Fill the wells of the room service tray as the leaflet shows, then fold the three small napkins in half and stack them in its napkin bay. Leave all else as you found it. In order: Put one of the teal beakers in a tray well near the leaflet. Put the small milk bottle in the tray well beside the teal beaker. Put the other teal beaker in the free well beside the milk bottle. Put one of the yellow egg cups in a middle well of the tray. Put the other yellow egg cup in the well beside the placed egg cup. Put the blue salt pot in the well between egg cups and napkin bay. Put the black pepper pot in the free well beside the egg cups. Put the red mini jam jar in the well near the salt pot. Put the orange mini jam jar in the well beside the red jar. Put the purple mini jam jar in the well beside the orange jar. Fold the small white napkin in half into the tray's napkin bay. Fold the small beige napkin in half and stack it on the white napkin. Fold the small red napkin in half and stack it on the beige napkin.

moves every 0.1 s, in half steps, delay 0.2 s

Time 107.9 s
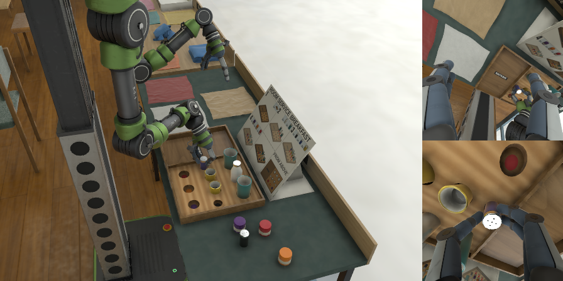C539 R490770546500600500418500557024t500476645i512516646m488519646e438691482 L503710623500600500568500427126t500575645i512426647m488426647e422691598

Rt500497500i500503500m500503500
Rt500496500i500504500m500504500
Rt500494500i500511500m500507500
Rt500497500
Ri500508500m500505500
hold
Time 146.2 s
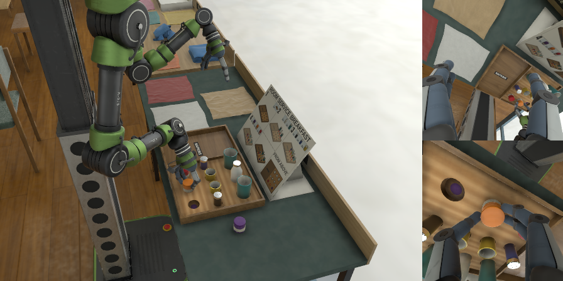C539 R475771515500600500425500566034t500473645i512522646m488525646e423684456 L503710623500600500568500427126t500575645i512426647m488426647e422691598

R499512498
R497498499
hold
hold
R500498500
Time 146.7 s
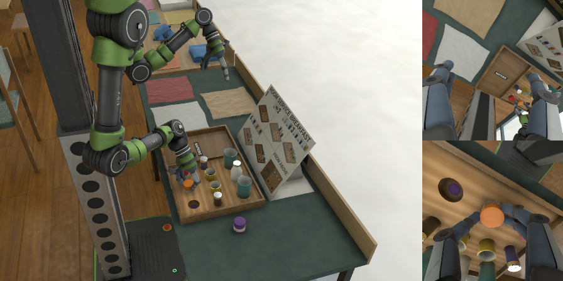C539 R475772515500600500425500566034t500472645i512522646m488524646e423684456 L503710623500600500568500427126t500575645i512426647m488426647e422691598

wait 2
Ri500494498m500493498
Rt500504499i500497499m500497499
R499500498t500499500i500501500m500501500
Rt500498500i500501500m500501500
Rt500497500i500503500m500503500
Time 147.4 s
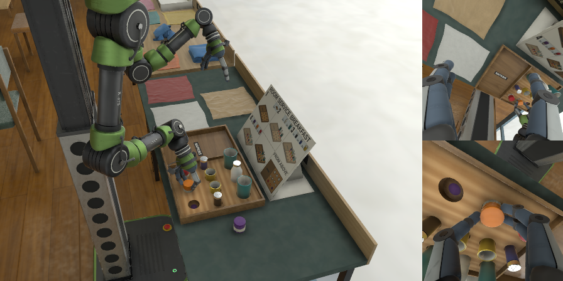C539 R475772515500600500425500566036t500471645i512523646m488525646e423684456 L503710623500600500568500427126t500575645i512426647m488426647e422691598

Rt500496500i500504500m500504500
Rt500492500i500511500m500509500
Rt500495500i500510500
Ri500508500
Rt500499500m500503500
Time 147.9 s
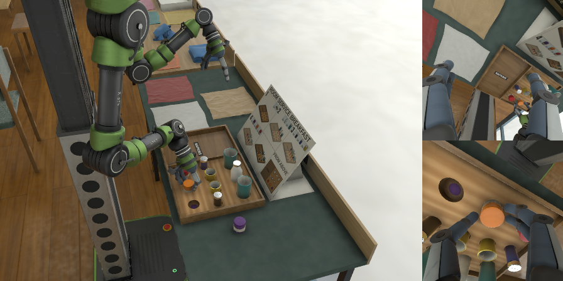C539 R475772515500600500425500566051t500464645i512532646m488532646e423684456 L503710623500600500568500427126t500575645i512426647m488426647e422691598

Ri500502501m500502501
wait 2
R497494499
R497486499
R497468499
R500450500
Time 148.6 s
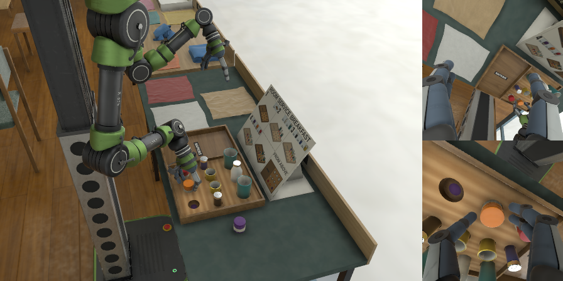C539 R475771514500600500425500566056t500463645i512536647m488536647e423684456 L503710623500600500568500427126t500575645i512426647m488426647e422691598

R502426496
R509412489t500499500i500501500m500501500
R531426467499504498500
R556452446499508498500
R574478427499512498500t500499500i500501500
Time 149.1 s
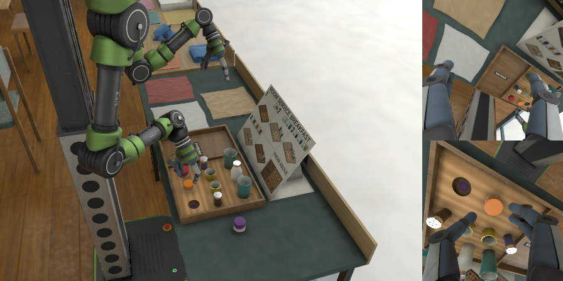C539 R477758513500600500425500566057t500463645i512536647m488536647e419682453 L503710623500600500568500427126t500575645i512426647m488426647e422691598

R581492420500512500500t500499500i500501500m500501500
R585498418500512500500
R586502417499512498500t500498500i500502500m500502500
R588502415499512498500
R588502415499512498500
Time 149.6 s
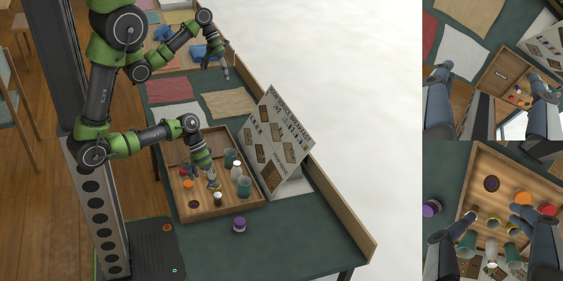C539 R493755498499600501431499572059t500462645i512537647m488537647e408683468 L503710623500600500568500427126t500575645i512426647m488426647e422691598

R588502415499512498500
R588502415499512498500t500499500i500501500m500501500
R588502415499512498500
R586506417499512498500t500499500i500502500m500502500
R577522425499510498500
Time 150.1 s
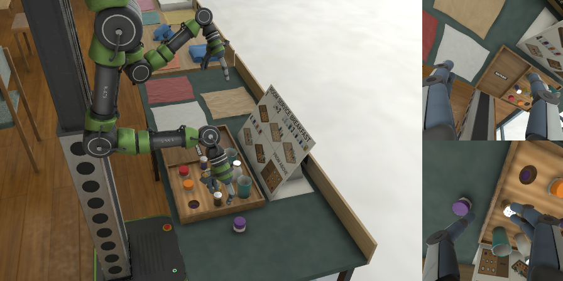C539 R511756481499600501437499578062t500460645i512539647m488539647e415688484 L503710623500600500568500427126t500575645i512426647m488426647e422691598

R563542436499508498500i500501500m500501500
R542564458
R521578477497504499500
R504572492
R499558498
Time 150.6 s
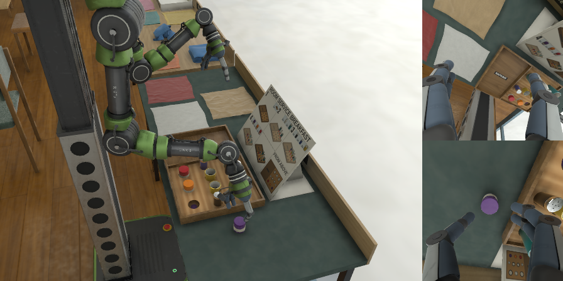C539 R523766469499600500442499581063t500459645i512540647m488540647e429690487 L503710623500600500568500427126t500575645i512426647m488426647e422691598

R498538501
R498522501
R498510501
hold
hold
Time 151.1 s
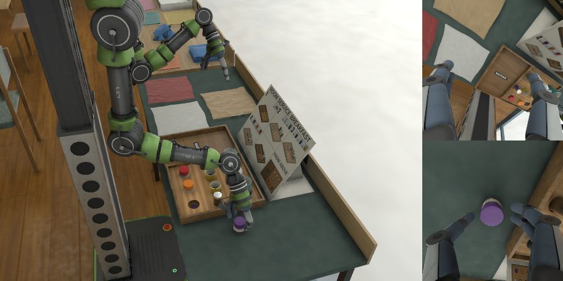C539 R523773470500600500442500581063t500459645i512540647m488540647e431691487 L503710623500600500568500427126t500575645i512426647m488426647e422691598

R497500499
Rt500505500i500495500m500495500
hold
Rt500505500i500495500m500495500
Rt500505500i500495500m500495500
Rt500505500i500495500m500495500
Rt500505500i500495500m500495500
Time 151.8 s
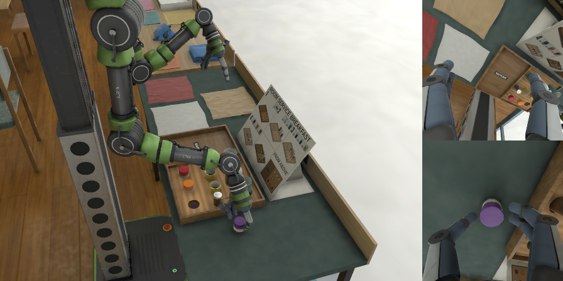C539 R523773470500600500442500581054t500464645i512535647m488535647e431691487 L503710623500600500568500427126t500575645i512426647m488426647e422691598

Rt500505500i500495500m500495500
Rt500505500i500494500m500495500
Rt500505500i500494500m500495500
Rt500499500i500494500m500495500
Ri500494500m500495500
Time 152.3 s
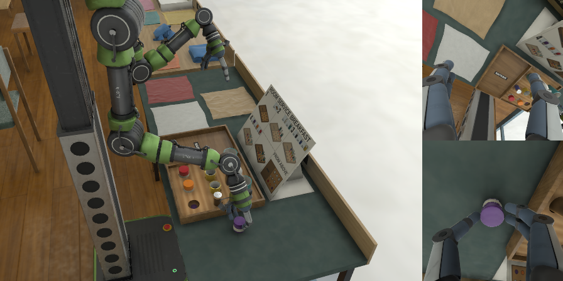C539 R523773470500600500442500581039t500471645i512528647m488528647e431691487 L503710623500600500568500427126t500575645i512426647m488426647e422691598

Ri500494500m500500499
Ri500494500m500501500
Rt500505499i500498499m500497499
Rt500510498i500496498m500493499
Rt500514497i500494497m500491498
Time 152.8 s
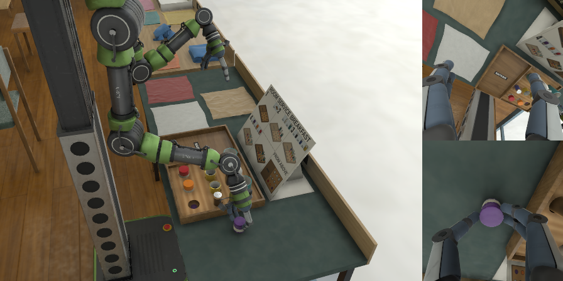C539 R523773470500600500442500581038t500469645i512521647m488526646e431691487 L503710623500600500568500427126t500575645i512426647m488426647e422691598

Rt500511497i500492497
Rt500507498i500494498m500494498
Rm500494499
Rt500507499
hold
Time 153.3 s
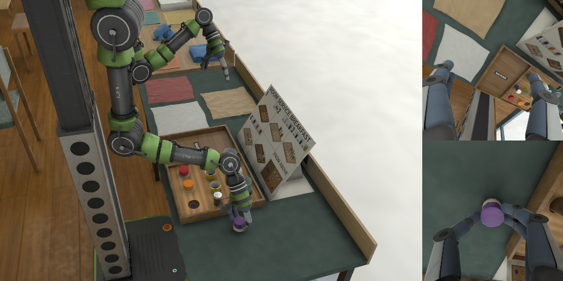C539 R523773470500600500442500581034t500472645i512522647m488524646e431691487 L503710623500600500568500427126t500575645i512426647m488426647e422691598

hold
R499492498
R499480498
R499460498
R498440501
R498422501
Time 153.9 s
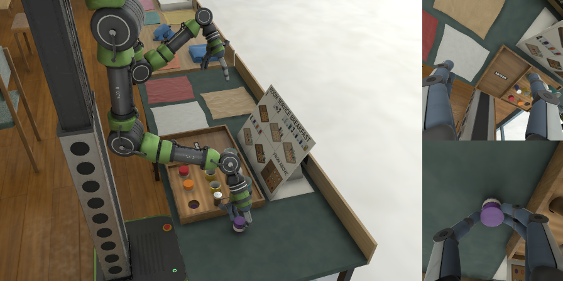C539 R523772469500600500442500581035t500472645i512522646m488524647e430691487 L503710623500600500568500427126t500575645i512426647m488426647e422691598

R495410503t500509498i500493498m500493498
R484408508m500492498
R469416515t500511497i500492498m500491498
R448442527502498499500
R430468539
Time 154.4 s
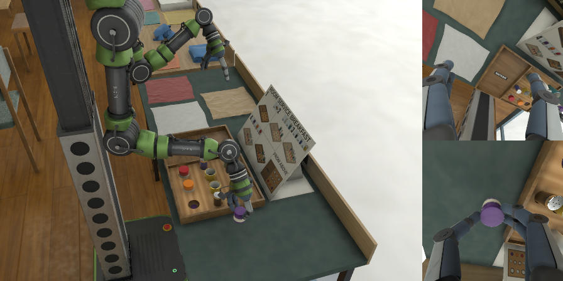C539 R522756470500600500442500581034t500472645i512522646m488524646e425690487 L503710623500600500568500427126t500575645i512426647m488426647e422691598

R417488545500496500500
R412496549
R411500550500496500500
R411502550
R412502551501496502500
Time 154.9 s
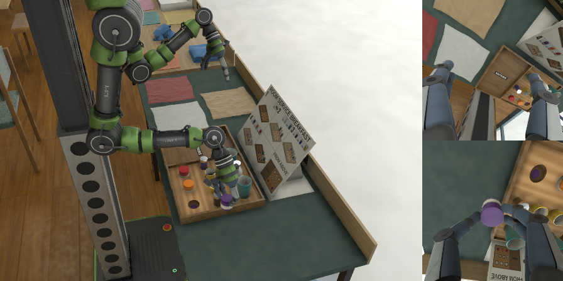C539 R508750478500600499440501580034t500472645i512522647m488524647e410686483 L503710623500600500568500427126t500575645i512426647m488426647e422691598

R412502551
R411502550501496502500
R412506549
R424524541
R439544531502498499500
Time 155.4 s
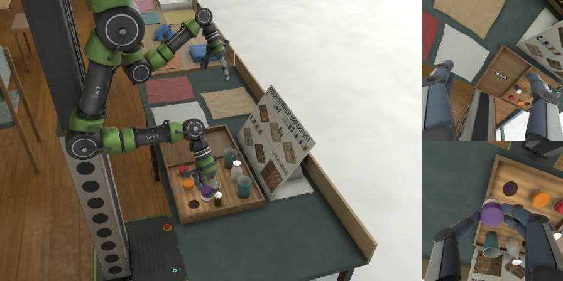C539 R489751490500600499438500579034t500472645i512522647m488524647e400680469 L503710623500600500568500427126t500575645i512426647m488426647e422691598

R462558518
R481560510
R493548504
R497534502501500502500
hold
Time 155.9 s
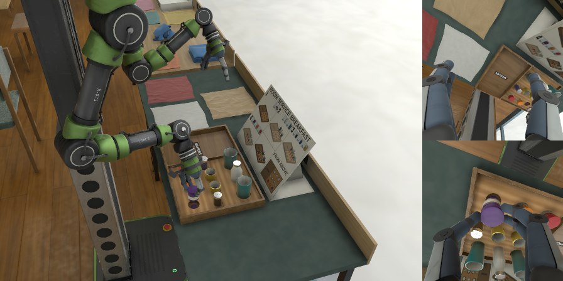C539 R481760494501600500438500578034t500472645i512522647m488524647e403679460 L503710623500600500568500427126t500575645i512426647m488426647e422691598

R497508499
hold
hold
hold
hold
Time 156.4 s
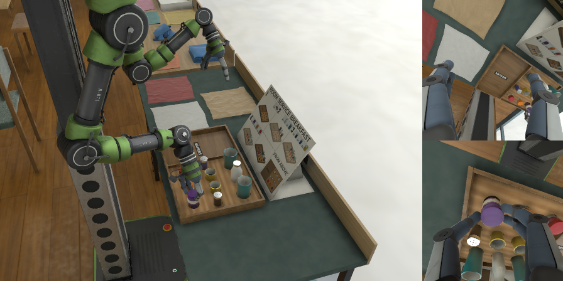C539 R481764494500600500438500578034t500472645i512522647m488524647e403680461 L503710623500600500568500427126t500575645i512426647m488426647e422691598

R500502500t500510498m500490497
R500506500
R502510499
R501512497
R499512498
R500512500
R498512501
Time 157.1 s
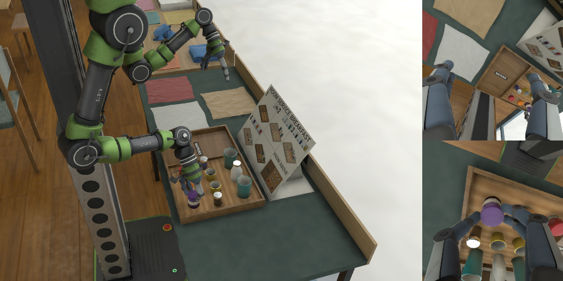C539 R481765494500600500438500578034t500472645i512522647m488524646e404680461 L503710623500600500568500427126t500575645i512426647m488426647e422691598

R498512501
R497512499
R500512500
R500512500
R500512500
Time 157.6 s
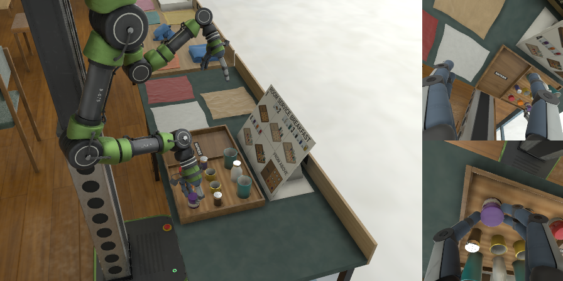C539 R481768494500600500438500578034t500472645i512522647m488524646e404680462 L503710623500600500568500427126t500575645i512426647m488426647e422691598

R497512499
R497512499
R497512499
R497512499
R497512499
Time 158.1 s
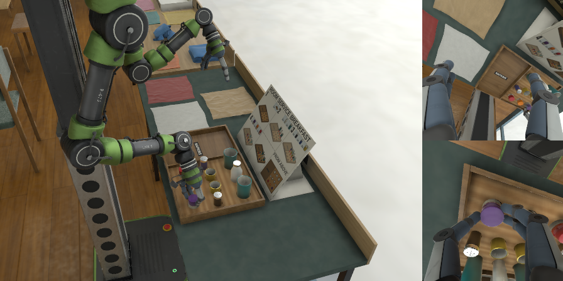C539 R481771494500600500438500578034t500472645i512522647m488524646e405681462 L503710623500600500568500427126t500575645i512426647m488426647e422691598

R497498499
hold
hold
R500498500
hold
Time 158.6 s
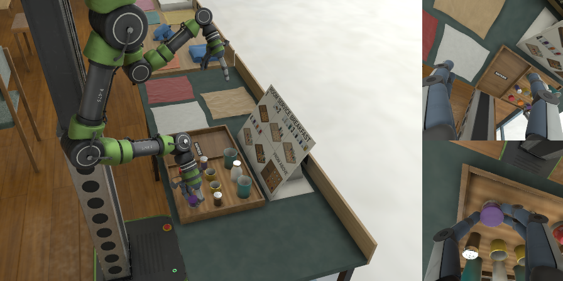C539 R481771494500600500438500578034t500472645i512522646m488523646e405681462 L503710623500600500568500427126t500575645i512426647m488426647e422691598

hold
Rt500508498i500494499m500493498
Rt500503499i500498499m500497499
Rt500499500i500501500m500501500
Rt500498500i500502500m500502500
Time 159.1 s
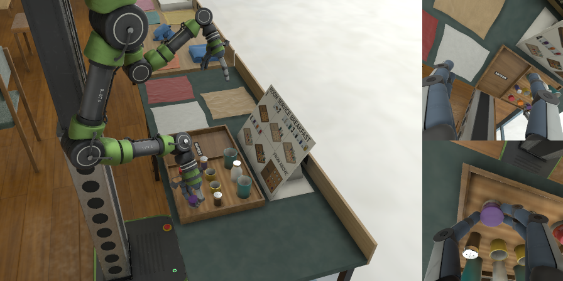C539 R481771494500600500438500578034t500472645i512522647m488524646e405681462 L503710623500600500568500427126t500575645i512426647m488426647e422691598

Rt500497500i500503500m500503500
Rt500496500i500504500m500504500
Rt500491500i500512500m500510500
Rt500495500
hold
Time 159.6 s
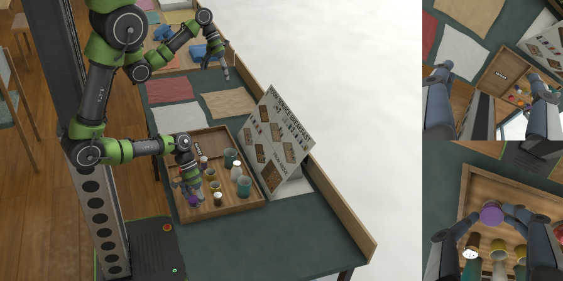C539 R481771494500600500438500578046t500466645i512528647m488529646e405681462 L503710623500600500568500427126t500575645i512426647m488426647e422691598

hold
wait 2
R499494498
R499484498
R497468499
R498450501
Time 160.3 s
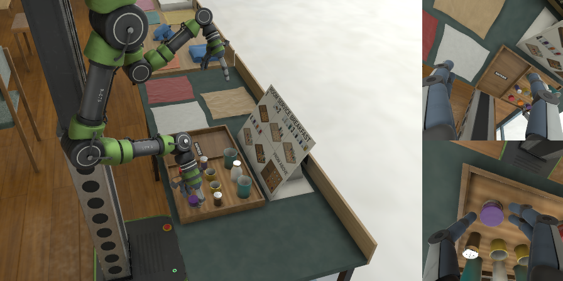C539 R481771494500600500438500578056t500463645i512535647m488535646e405681462 L503710623500600500568500427126t500575645i512426647m488426647e422691598

R501432502500504500500
R504422502500508500500
R508416502500514500500
R512416504500520500500
R512424504500522500500
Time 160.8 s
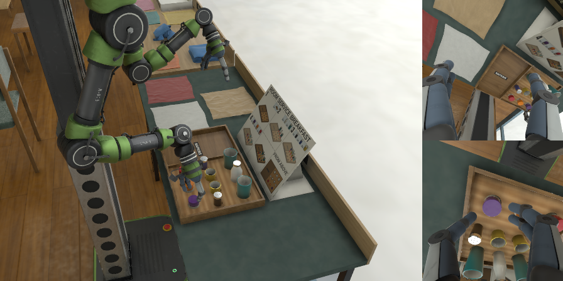C539 R482758494500600500441500580056t500463645i512536647m488535646e403679461 L503710623500600500568500427126t500575645i512426647m488426647e422691598

R512436504500520500500
R508454502500516500500
R506470501
R503484501
hold
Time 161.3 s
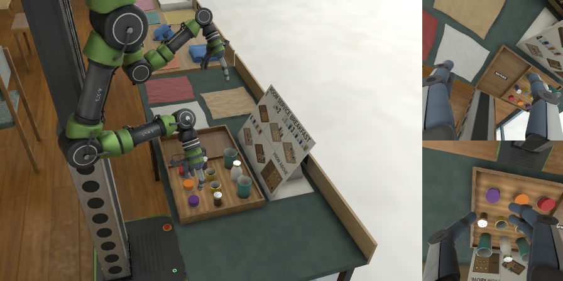C539 R484746495500600501451500587056t500463645i512536647m488535646e404680463 L503710623500600500568500427126t500575645i512426647m488426647e422691598

hold
R498498501
hold
hold
B500503500
B500513500
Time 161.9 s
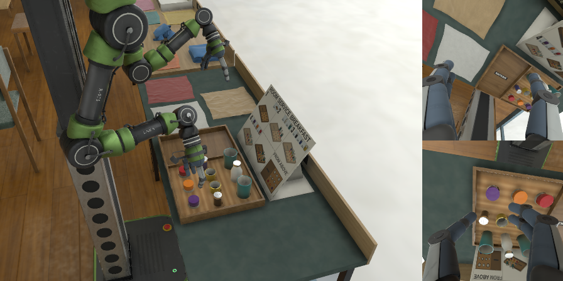C539 R484745495500600500452500588056t500463645i512536647m488535646e404681463 L503710623500600500568500427126t500575645i512426647m488426647e422691598

B500527500
B500541499
R496496512497502499500 B500551499
B500558500
B500559500
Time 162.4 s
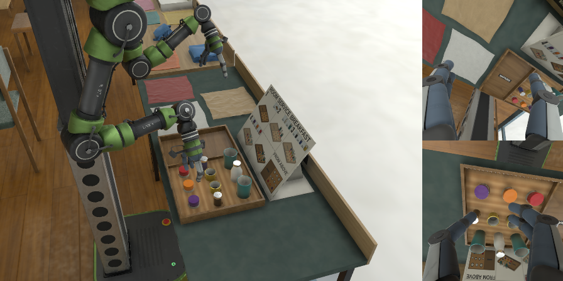C539 R480745513500600501452500588056t500463645i512536647m488535646e401681477 L499710640500600500568500427126t500575645i512426647m488426647e419691613

B500556499
B500548499
B500537500
B500524500
B500510500
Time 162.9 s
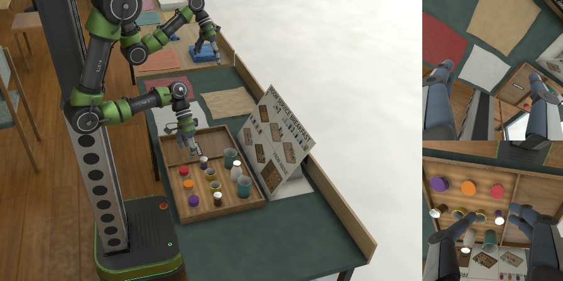C539 R475744537500600499453501588056t500463645i512536647m488535646e395681505 L493710665500600499568500427126t500575645i512426647m488426647e413691640

hold
hold
hold
hold
hold
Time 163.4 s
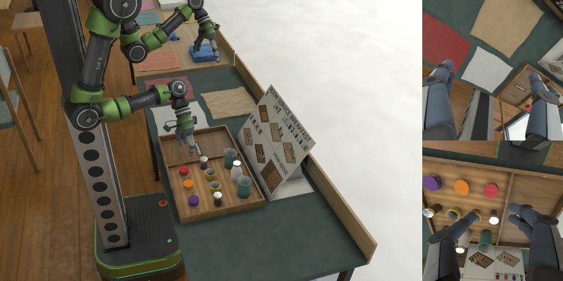C539 R474745538500600500453500588056t500463645i512536647m488535646e394681507 L493709665500600500568500427126t500575645i512426647m488426647e412691642

hold
hold
hold
R498500497
hold
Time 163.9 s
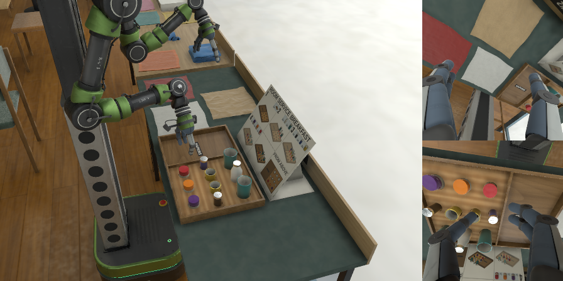C539 R474745539500600500453500588056t500463645i512536647m488535646e394681507 L493710667500600500568500427126t500575645i512426647m488426647e412691642

hold
hold
R498500504503504501500 L497502499
R498500508504508502500t500501500 L497502499500502500500t500499500i500501500m500501500
R498502518509516503500 L496504498t500495501i500504501m500504501
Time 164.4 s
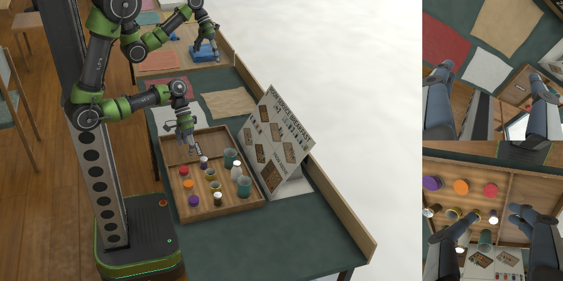C539 R474745539500600500453500588056t500463645i512536647m488535646e394681507 L493710666500600500568500427126t500575645i512426647m488426647e412691642

R496506527513524506500i500499500 L497506495500504500500t500498500i500502500m500502500
R494508535519532507500t500501500m500499500 L496510493500504500500t500496501i500504501m500504501
R494508542523538509500m500500501 L496514493500506500500t500499499i500502499m500502499
R494508545524542508500t500504500i500497500m500497500 L493516493500506500500t500496501i500503501m500503501
R492508546524544508500t500501500i500499500m500499500 L493518493500506500500t500499499i500501499m500501499
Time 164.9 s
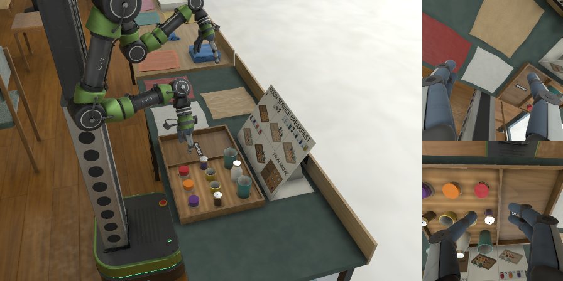C539 R473746545497599512472488595054t500464645i512535647m488535647e397683510 L492712665500600500566500425122t500570646i512431647m488431647e412691642

R492508546522546504500t500504499i500497499m500497499 L492520491500508500500t500496501i500502501m500502501
R492508546521546503500t500499500i500500499m500499500 L492520491500508500500t500491502i500507501m500507501
R491508544520546501500t500499500i500501500m500500501 L492520488500510500500t500499500i500501500m500501500
R491508544519548499500i500501500m500500501 L492520488500508500500t500494501i500505501m500505501
R491508544516548499500 L492522488500508500500t500502498i500500499m500500499
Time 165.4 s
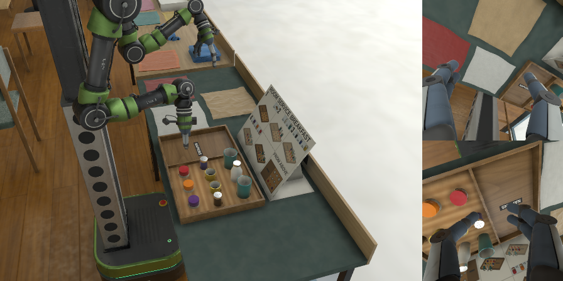C539 R472748554500597526500474597050t500466645i512533646m488533647e399684511 L491715664500600500562500422111t500564647i512436648m488436648e410691640

R491506544513550498500 L492522491500508500500t500498500i500502500m500502500
R490506543512550497500 L492522491500510500500t500490501i500508501m500508501
R490506543511550498500 L492522491499510498500t500498499i500502499m500502499
R490506543509550496500 L493522490499510498500i500501499m500501499
R490506543508550497500 L493522490500508500500t500499499i500500499m500500499
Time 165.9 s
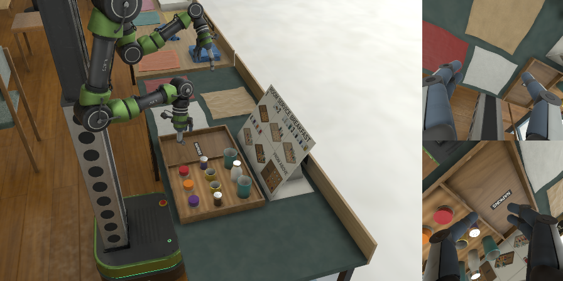C539 R471749563512594533531465588051t500465645i512533646m488533647e401684509 L490720662499600500557500418100t500558647i512441648m488441648e407691639

R490506543508550497500 L493522490500508500500t500488501i500509501m500509501
R490504543508550497500 L492522488500508500500t500497500i500503500m500503500
R490504543507550496500 L491522489500510500500t500496500i500503500m500503500
R488504544505550497500 L491522489500510500500t500503499i500499499m500499499
R487506542503550498500 L492522491500510500500t500498500
